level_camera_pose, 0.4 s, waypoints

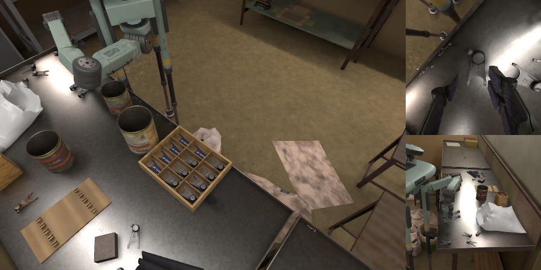R -642 796 983, 0 100 0, 7 0 -100, 50. Base. Camera 840, -1 82 57, 100 1 0
R339699496500600500507500400050 B500500500

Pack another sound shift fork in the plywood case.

R343698495507600500506500400033
